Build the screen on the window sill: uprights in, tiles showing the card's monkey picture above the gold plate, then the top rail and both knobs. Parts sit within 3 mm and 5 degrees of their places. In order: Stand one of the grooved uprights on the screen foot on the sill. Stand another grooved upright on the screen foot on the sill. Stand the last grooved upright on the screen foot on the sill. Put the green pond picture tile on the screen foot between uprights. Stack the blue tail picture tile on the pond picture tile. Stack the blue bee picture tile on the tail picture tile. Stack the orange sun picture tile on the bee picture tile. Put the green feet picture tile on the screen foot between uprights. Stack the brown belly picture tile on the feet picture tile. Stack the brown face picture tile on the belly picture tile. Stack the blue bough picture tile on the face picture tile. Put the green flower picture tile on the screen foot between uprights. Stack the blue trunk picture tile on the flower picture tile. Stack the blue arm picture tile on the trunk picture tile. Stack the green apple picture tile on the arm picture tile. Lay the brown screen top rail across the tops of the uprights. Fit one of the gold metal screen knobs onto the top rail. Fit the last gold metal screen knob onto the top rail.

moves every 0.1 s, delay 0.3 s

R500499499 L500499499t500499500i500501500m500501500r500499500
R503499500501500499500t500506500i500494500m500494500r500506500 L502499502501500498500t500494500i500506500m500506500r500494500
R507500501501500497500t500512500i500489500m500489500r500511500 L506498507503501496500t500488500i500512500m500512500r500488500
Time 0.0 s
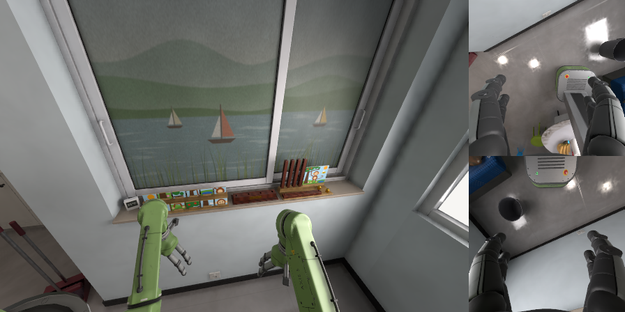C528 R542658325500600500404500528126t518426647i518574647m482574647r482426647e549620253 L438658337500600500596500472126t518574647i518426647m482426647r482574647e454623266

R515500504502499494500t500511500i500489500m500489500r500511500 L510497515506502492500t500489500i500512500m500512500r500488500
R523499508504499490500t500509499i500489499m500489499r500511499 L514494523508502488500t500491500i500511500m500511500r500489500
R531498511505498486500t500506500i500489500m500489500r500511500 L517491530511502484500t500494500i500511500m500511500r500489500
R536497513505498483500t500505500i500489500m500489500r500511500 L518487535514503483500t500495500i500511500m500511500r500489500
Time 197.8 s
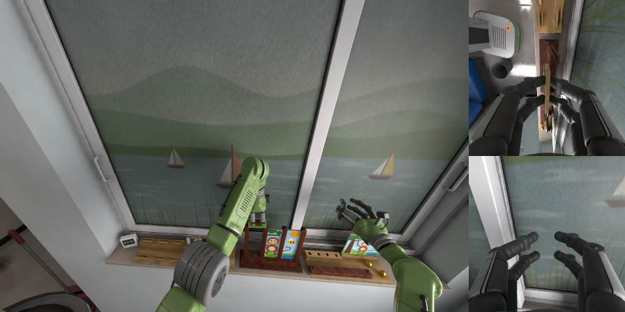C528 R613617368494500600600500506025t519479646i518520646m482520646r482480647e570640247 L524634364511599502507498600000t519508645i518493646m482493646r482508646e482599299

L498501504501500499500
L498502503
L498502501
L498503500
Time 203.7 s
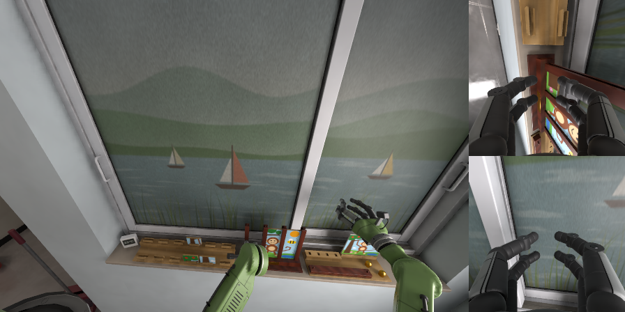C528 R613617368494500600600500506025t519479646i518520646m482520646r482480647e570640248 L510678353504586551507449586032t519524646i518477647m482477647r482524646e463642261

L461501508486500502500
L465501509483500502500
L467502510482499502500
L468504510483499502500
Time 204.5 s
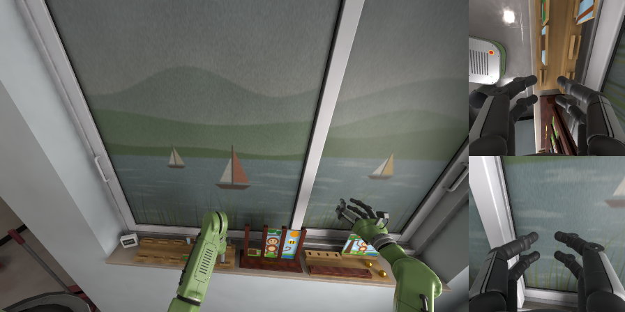C528 R613618368494500600600500506025t519479646i518520646m482520646r482480647e570640248 L479681359501599511507488599031t519523646i518477647m482477647r482523647e462633278

L482515503
L488511502
L493506501
L497503500
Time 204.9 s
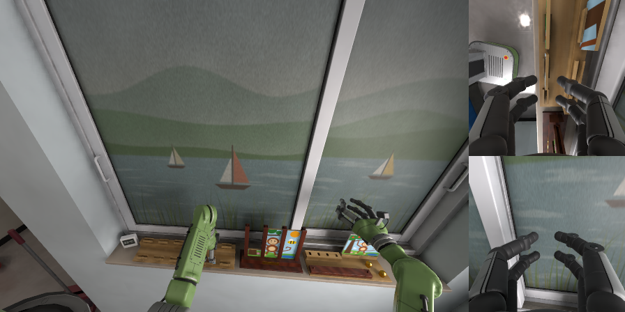C528 R613617368494500600600500506025t519479646i518520646m482520646r482480647e570640247 L470686361501600504507496600031t519523646i518477647m482477647r482523647e460632282

hold
hold
L499499499500500500500
hold
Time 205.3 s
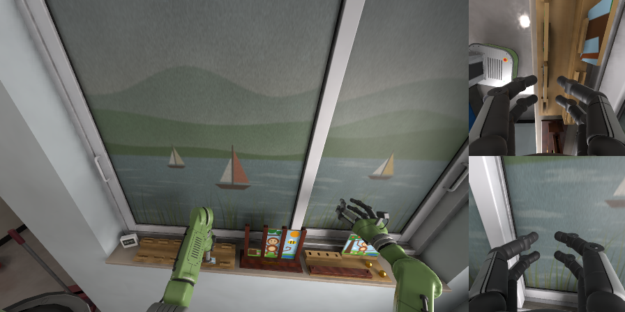C528 R613617368494500600600500506025t519479646i518520646m482520646r482480647e570640248 L468689362500600504507496600031t519523646i518477647m482477647r482523647e460633283

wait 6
L501500499
hold
hold
hold
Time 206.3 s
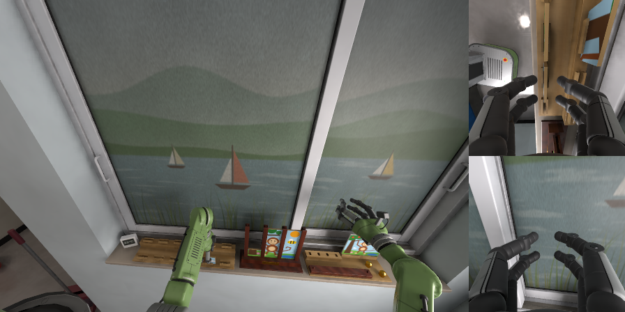C528 R613617368494500600600500506025t519479646i518520646m482520646r482480647e570640248 L468689362500600504507496600031t519523646i518477647m482477647r482523647e460633283

L500502499t500496500i500505500m500505500r500495500
L500506498
L500512498t500496500i500505500m500505500r500495500
L500515498t500496500i500505500m500505500r500495500
L500513499t500496500i500505500m500505500r500495500
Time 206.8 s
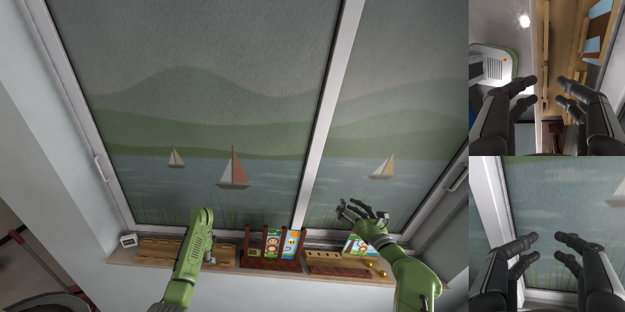C528 R613617368494500600600500506025t519479646i518520646m482520646r482480647e570640248 L468690362500600504507496600025t519520646i518480647m482480647r482520647e460634283

L500509499t500496500i500505500m500505500r500495500
L500505499500500500500t500496500i500505500m500505500r500495500
Lt500496500i500505500m500505500r500495500
Lt500496500i500505500m500505500r500495500
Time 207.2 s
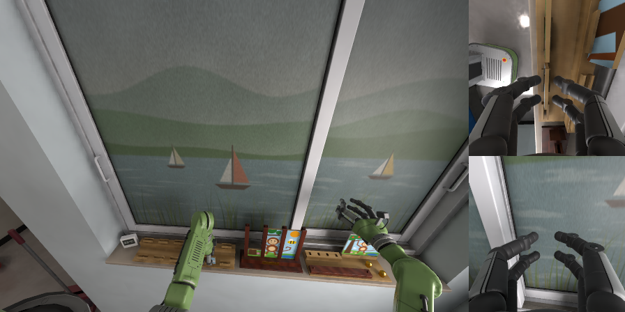C528 R613617368494500600600500506025t519479646i518520646m482520646r482480647e570640248 L468696362500600504507496600016t519516646i518484647m482484647r482516647e460636282

L499499499t500496500i500505500m500505500r500494500
Lt500496500i500505500m500506500r500494500
Lt500496500i500501499m500501499r500499499
Lt500496498i500508496m500508496r500492496
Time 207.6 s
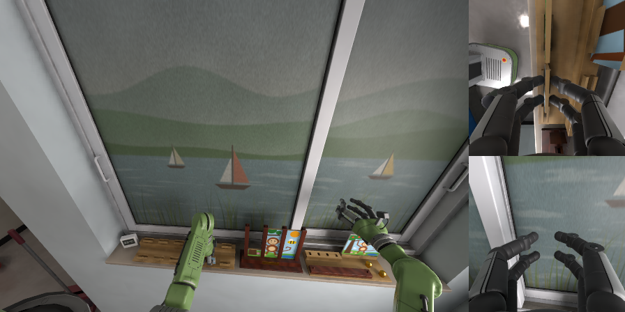C528 R613617368494500600600500506025t519479646i518520646m482520646r482480647e570640248 L468697362500600504507496600006t519512646i518490647m482490647r482510647e460636282

L499499499t500488494i500520490m500520489r500480489
L500494499t500481489i500531482m500530482r500469482
L500488499t500480488i500532480m500532480r500468480
L500478499i500530481m500531481
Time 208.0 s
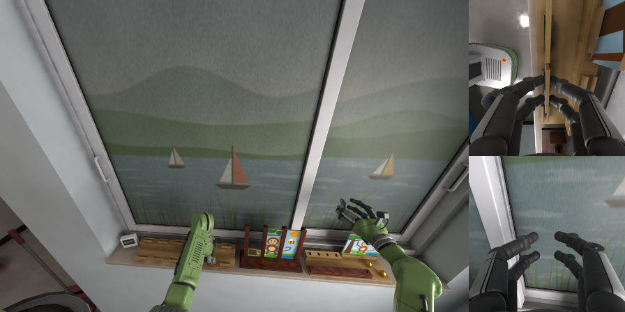C528 R613617368494500600600500506025t519479646i518520646m482520646r482480647e570640248 L468696362500600504507496600003t519509646i518491647m482491647r482509647e460636282

L500469499r500469481
L502461499t500481489
L505455499
L510452500501500500500
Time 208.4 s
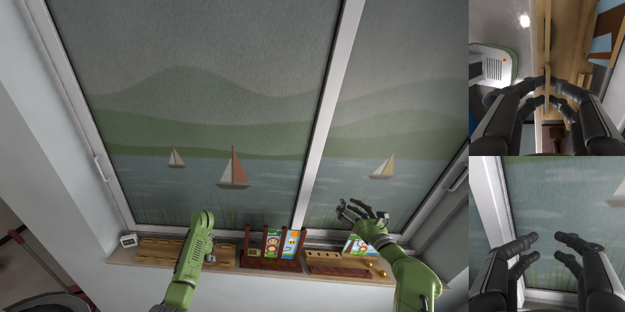C528 R613617368494500600600500506025t519479646i518520646m482520646r482480647e570640248 L468690362500600504507496600000t519508645i518492646m482492646r482508646e460633282

L515451501502500500500
L520450501502500500500
L523449501502500500500
L523449501503500500500
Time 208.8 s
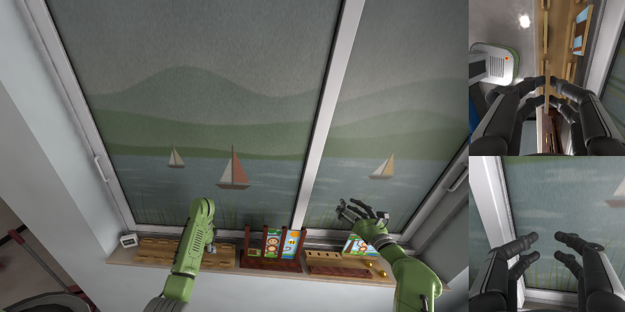C528 R613617368494500600600500506025t519479646i518520646m482520646r482480647e570640248 L472671362500600506507494600000t519508645i518493646m482492646r482508646e461625284

L524450501503500499500
L526456501
L529463500501500498500
L533474499500501498500
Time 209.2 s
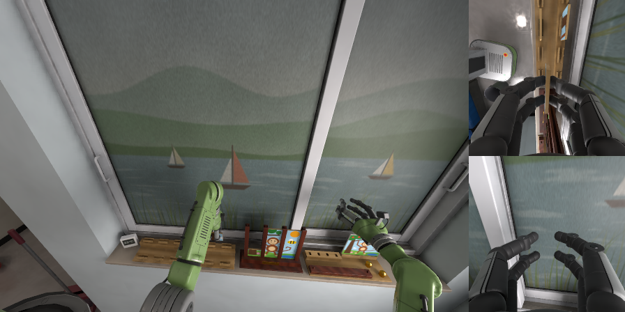C528 R613617368494500600600500506025t519479646i518520646m482520646r482480647e570640248 L482648363500599510507490599000t519508645i518493646m482492646r482508646e465614287

L536484499498501497500
L538492498497500497500
L540495498497500497500
L541497498497500496500
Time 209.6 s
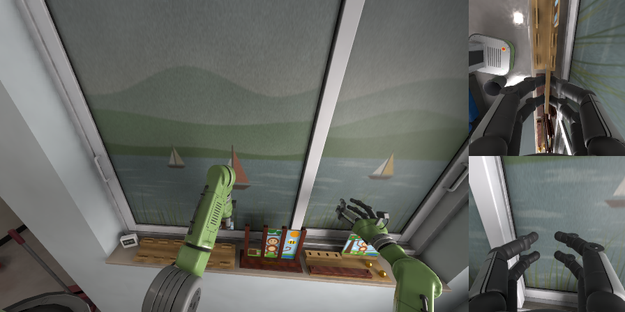C528 R613617368495500600600500505025t519479646i518520646m482520646r482480647e570640248 L494637363502599510508489599000t519508645i518493646m482492646r482508646e471606291

L540497498497500496500
L535498497497500496500e516490510
L529498497497500497500e512487507
L520498498e509490505
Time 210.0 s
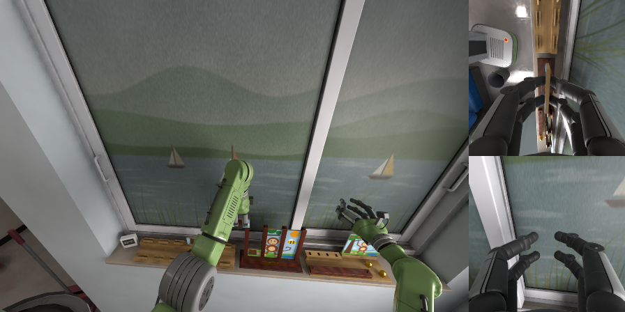C528 R613617368495500600600500505025t519479646i518520646m482520646r482480647e570640247 L513635363507600505507495600000t519508645i518493646m482492646r482508646e478604296

L512499499500500498500e506495504
L505499499
L501499499500500499500
hold
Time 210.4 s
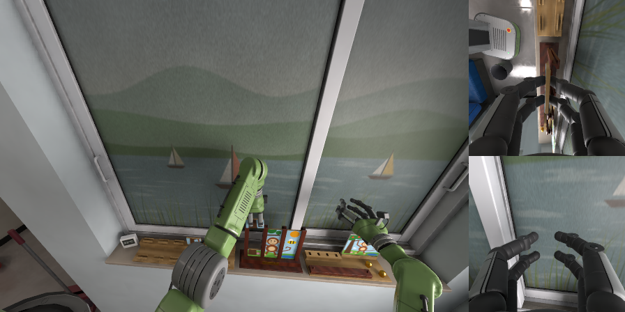C528 R613617368494500600600500506025t519479646i518520646m482520646r482480647e570640247 L523634363509600502507497600000t519508645i518493646m482492646r482508646e482599298

hold
hold
hold
hold
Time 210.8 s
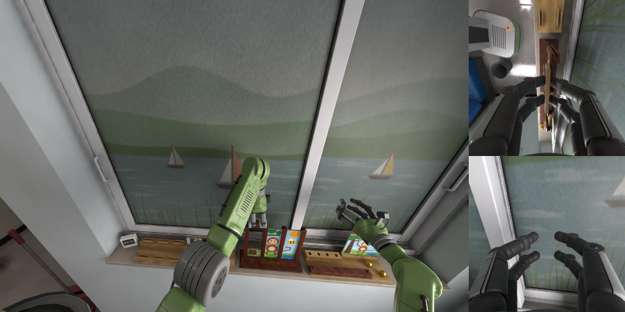C528 R613618368494500600600500506025t519479646i518520646m482520646r482480647e570640247 L524634363511599502507498600000t519508645i518493646m482492646r482508646e482599298

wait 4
L498499499
hold
L498500498
L498500498
hold
hold
L499499501
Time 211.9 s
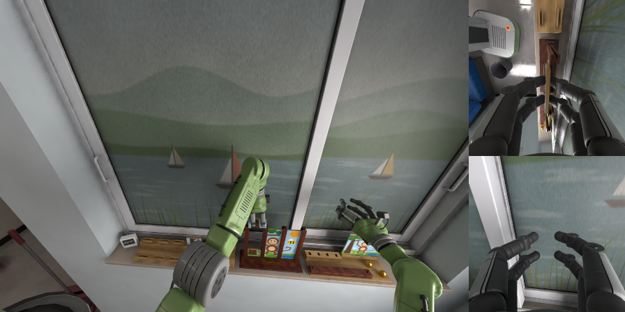C528 R613617368494500600600500506025t519479646i518520646m482520646r482480647e570640247 L524634363511599502507497600000t519508645i518493646m482492646r482508646e482599298

L499500503
L499500504
L499500504499499500500
L500500504
L500500504
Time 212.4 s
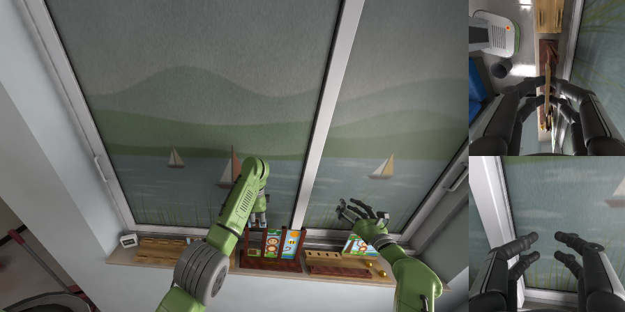C528 R613617368494500600600500506025t519479646i518520646m482520646r482480647e570640247 L524635364511599502507498600000t519508645i518493646m482492646r482508646e482599299

L499501503
L499502501
L498503500
L497504499
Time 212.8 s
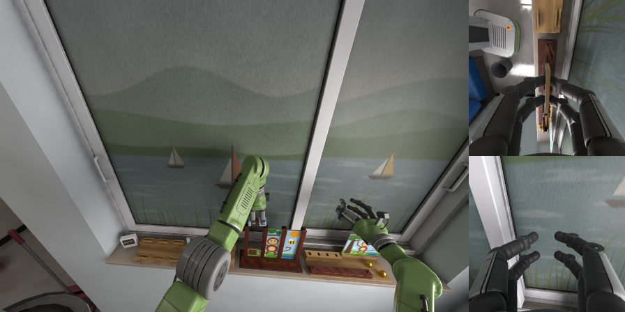C528 R613618368494500600600500506025t519479646i518520646m482520646r482480647e570640247 L524635366510599501506499600000t519508645i518493646m482492646r482508646e483598301

L495503499
L495502499
L496502499500499501500
L498503499500499503500
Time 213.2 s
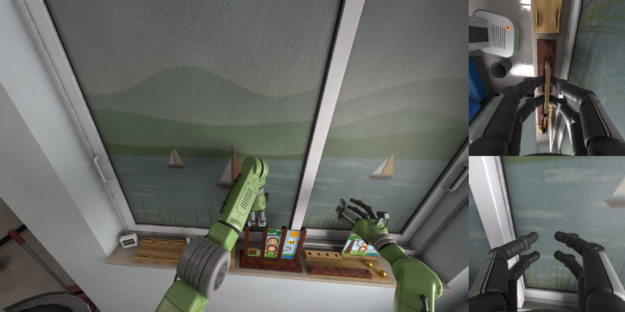C528 R613617368494500600600500506025t519479646i518520646m482520646r482480647e570640247 L524637366510599501506499600000t519508645i518493646m482492646r482508646e483600301

L501504499501500505500
L502504498501500505500
L502504498501500504500
L502504499500500503500
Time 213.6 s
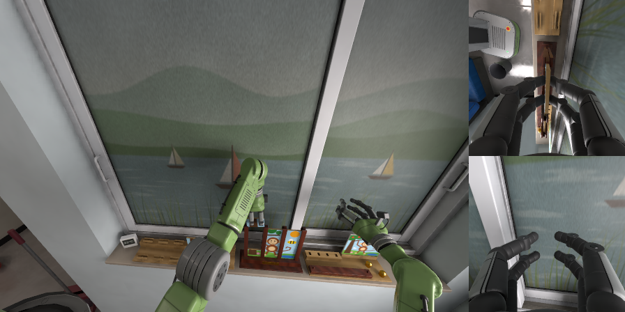C528 R613617368494500600600500506025t519479646i518520646m482520646r482480647e570640247 L523638366507600501505498600000t519508645i518493646m482492646r482508646e484600301

L501504499500500503500
L500503498
L500501499
L499500499
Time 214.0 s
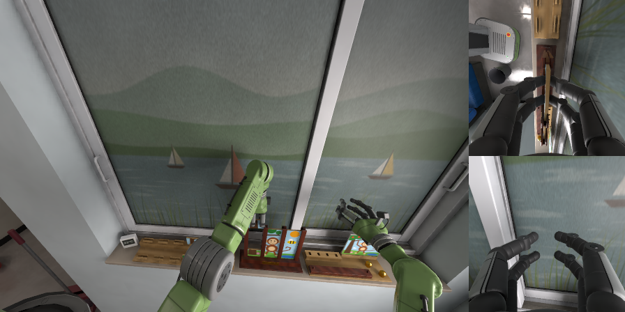C528 R613617368494500600600500506025t519479646i518520646m482520646r482480647e570640247 L524640366502600501505498600000t519508645i518493646m482492646r482508646e485599301

hold
hold
L499502499t500485492i500524487m500524487r500476487
L499505499501501500500t500489495i500519491m500519491r500481491
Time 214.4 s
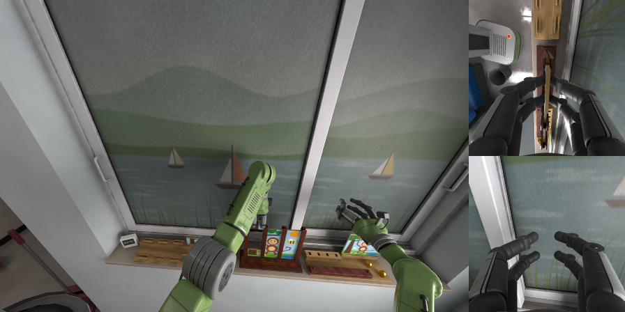C528 R613617368494500600600500506025t519479646i518520646m482520646r482480647e570640247 L524641366501600502505498600000t519508645i518493646m482492646r482508646e486600301

L499511499t500491496i500515493m500515493r500484493
L499516499502501500500t500493497i500512495m500512495r500487495
L499518498506501500500t500494498i500510496m500510496r500489496
L498518498510501500500t500495498i500508497m500509497r500490496
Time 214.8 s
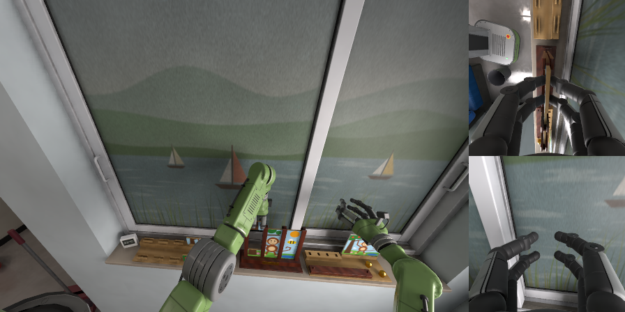C528 R613617368494500600600500506025t519479646i518520646m482520646r482480647e570640247 L524644366501600502506497600001t519509646i518492646m482492646r482508647e486602301

L498517497513501499500t500495498i500507497m500508497r500491496
L499516496516500498500t500496498i500506497m500507497r500492496
L499516496517500498500
L498517496518500499500i500505498m500506498r500492497
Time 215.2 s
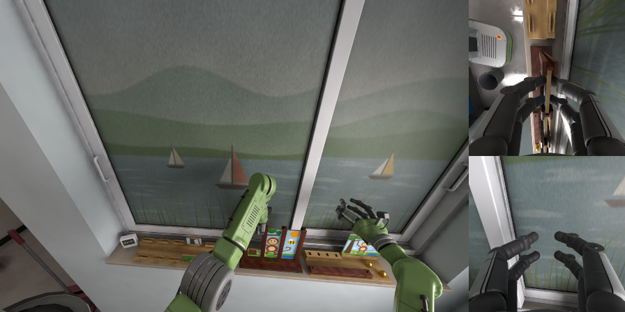C528 R613617368494500600600500506025t519479646i518520646m482520646r482480647e570640247 L524652366501598518508482598002t519510646i518492646m482491647r482509647e484612295

L498517497518500499500t500496498i500504499m500505498r500492497
L499518498517500498500m500504499
L499521498515500498500
L499524498511500499500i500503499
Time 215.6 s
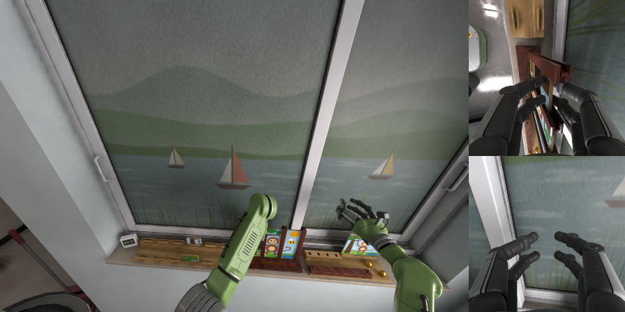C528 R613617368494500600600500506025t519479646i518520646m482520646r482480647e570640248 L524658366503592539507461592003t519511647i518492646m482492646r482510648e479626283

L498527499507500500500
L499530500m500503499
L499528500
L499522500
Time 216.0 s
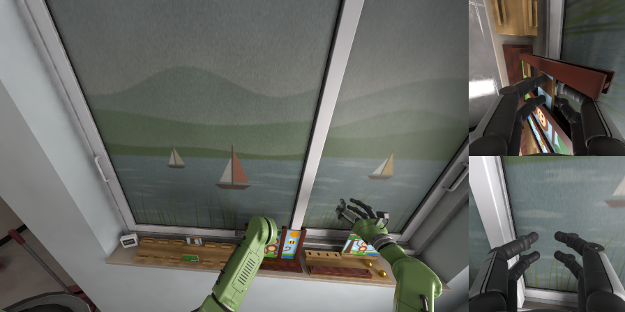C528 R613617368494500600600500506025t519479646i518520646m482520646r482480647e570640248 L524667366504584553506446584005t519513647i518491646m482492646r482511648e475636275

L499514500i500504500
L499508500
L498503500501500499500
hold
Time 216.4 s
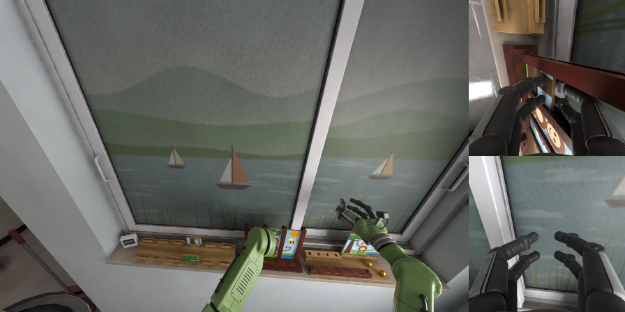C528 R613618368494500600600500506025t519479646i518520646m482520646r482480647e570640248 L524677366504584554507446584006t519512647i518491646m482491646r482511648e474639273

hold
L499500501
Lt500496499i500503499m500503500r500493497
Lt500498500i500501500m500501500r500497499
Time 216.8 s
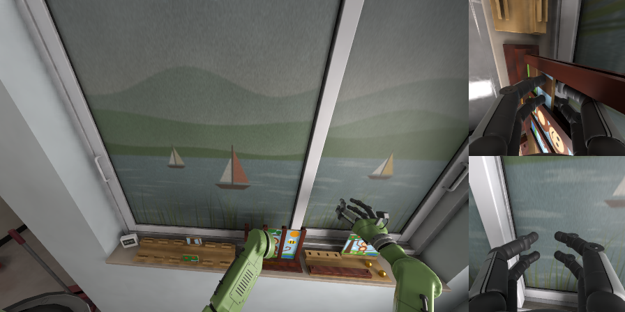C528 R613617368494500600600500506025t519479646i518520646m482520646r482480647e570640248 L524677366504584554506446584006t519512647i518491647m482491646r482511648e474639273

L499498500t500501500i500499500m500499500r500501500
L499494499m500499500r500501500
L499490497t500502499i500498500m500498500r500502500
L498485491t500502500i500498500m500498500r500502500
L497482484t500506500i500493500m500493500r500507499
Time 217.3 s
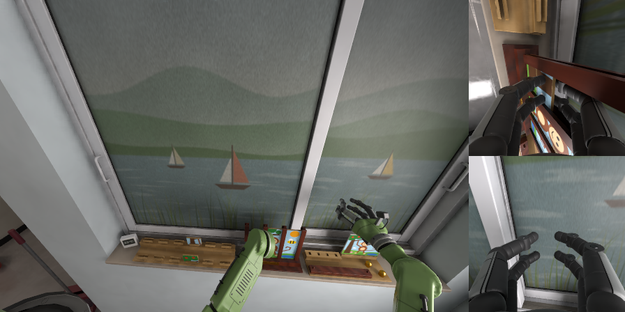C528 R613618368494500600600500506025t519479646i518520646m482520646r482480647e570640248 L524677366504584554506446584009t519514647i518489647m482490647r482513649e474639273

L495483477t500510500i500488500m500488500r500512499
L491486471t500510499r500509497
L483491474498500501500t500504499r500506499
L472498482497500501500r500501499
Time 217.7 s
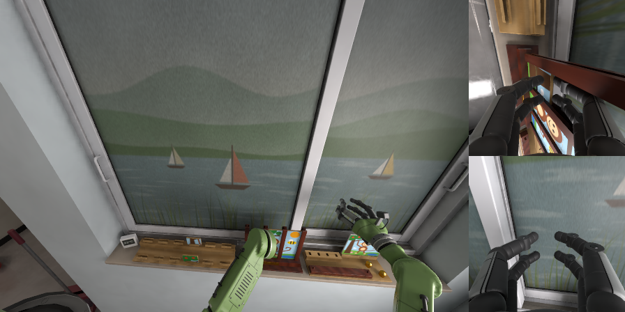C528 R613617368494500600600500506025t519479646i518520646m482520646r482480647e570640247 L523669359505584555506445583025t519522647i518481647m482482647r482521648e472638269

L460505494495500500500t500498500
L452510503494500500500m500499500
L448510510492499501500e489495498
L447508515491499502500
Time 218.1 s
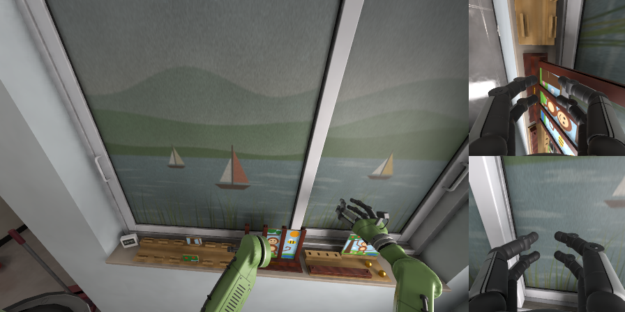C528 R613617368494500600600500506025t519479646i518520646m482520646r482480647e570640248 L513669353504586551507448585032t519524646i518477647m482477647r482524647e465639263

L448506519489500502500
L449504523487500501500
L449503526485500501500
L450502527485499502500
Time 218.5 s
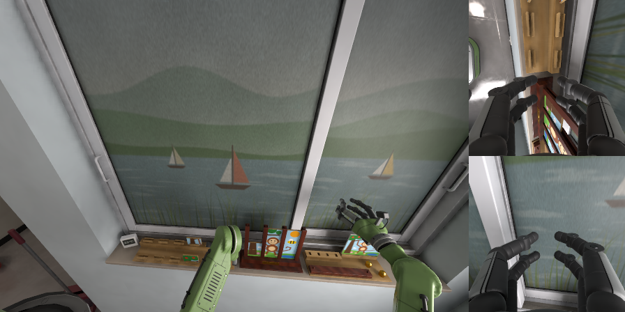C528 R613617368494500600600500506025t519479646i518520646m482520646r482480647e570640248 L489673360503593537507463592031t519524647i518477647m482476647r482524646e462637265

L450502527486499502500
L451503526486500502500
L454505524488500501500
L458507521491500501500
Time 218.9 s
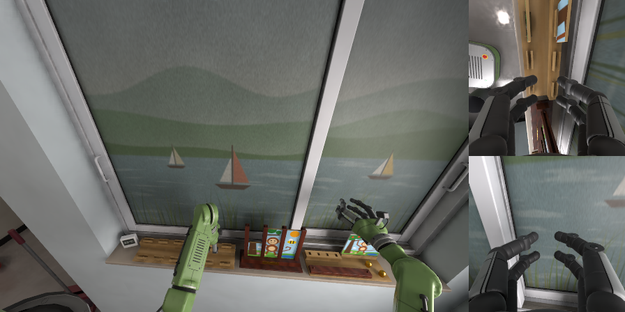C528 R613618368494500600600500506025t519479646i518520646m482520646r482480647e570640248 L468675370502599516507484598031t519524647i518477647m482476647r482524646e460630282

L466510516495500501500
L474511512498500501500
L483509507
L491505504
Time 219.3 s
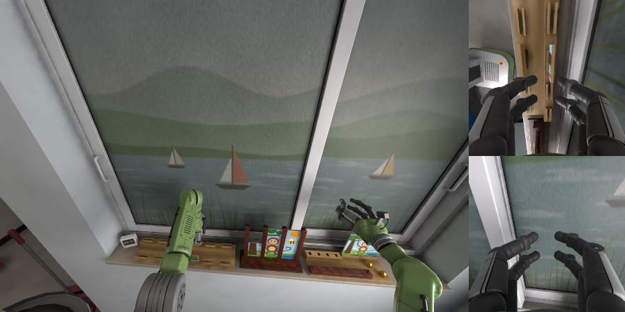C528 R613617368494500600600500506025t519479646i518520646m482520646r482480647e570640247 L453678378501600504507496600031t519524647i518477647m482476647r482524646e455623298

L496502501
hold
hold
hold
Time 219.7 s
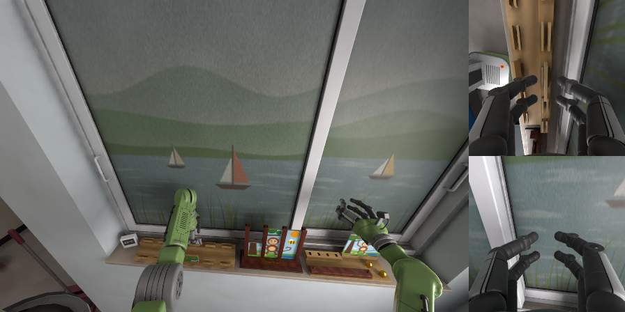C528 R613617368494500600600500506025t519479646i518520646m482520646r482480647e570640247 L448681380501600504507496600031t519524647i518477647m482476647r482524646e453623301

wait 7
L501500499
hold
hold
hold
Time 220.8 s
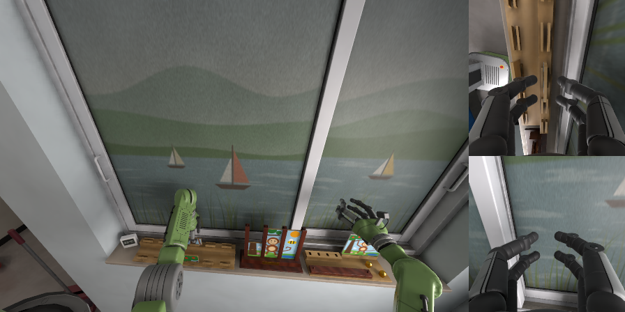C528 R613617368494500600600500506025t519479646i518520646m482520646r482480647e570640247 L448681380500600504507496600031t519524647i518477647m482476647r482524646e453623301

L500502498t500495500i500506500m500505500r500495500
L500506497
L500512497t500495500i500506500m500505500r500495500
L500515498t500495500i500506500m500505500r500495500
L500513499t500495500i500506500m500505500r500495500
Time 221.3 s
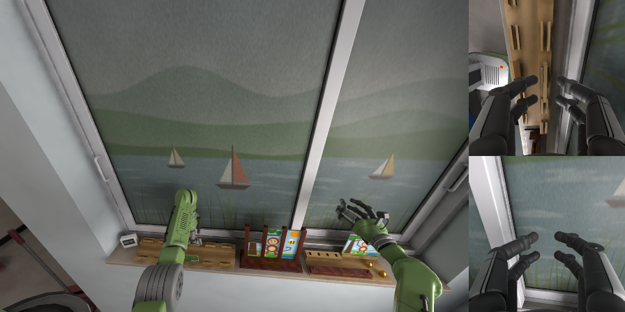C528 R613617368494500600600500506025t519479646i518520646m482520646r482480647e570640247 L448682380500600504507496600024t519520647i518480647m482479647r482521647e453624300

L500509499t500495500i500506500m500505500r500495500
L500504499500500501500t500495500i500506499m500505500r500495500
Lt500495500i500506499m500505500r500495500
Lt500495500i500506500m500505500r500495500
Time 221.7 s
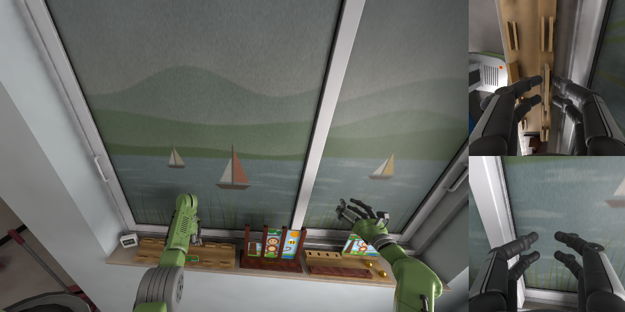C528 R613617368494500600600500506025t519479646i518520646m482520646r482480647e570640247 L448688380500600504507496600010t519514647i518488647m482486647r482515647e453626300

Lt500495500i500505500m500506500r500495500
Lt500500499i500500499m500506500r500495500
Lt500498499i500503498m500502499r500499499
Lt500490495i500515493m500513494r500487494
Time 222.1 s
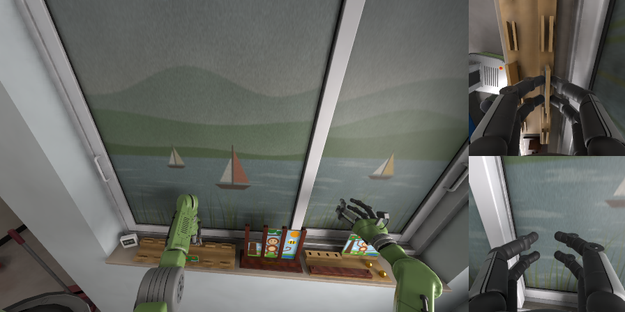C528 R613617368494500600600500506025t519479646i518520646m482520646r482480647e570640247 L448688380500600504507496600003t519510647i518491648m482490647r482510647e453626300

L500499499t500481491i500526486m500523486r500476486
L500494499t500476487i500533480m500531480r500468481
L500488499m500530481r500470481
L500479499r500470482
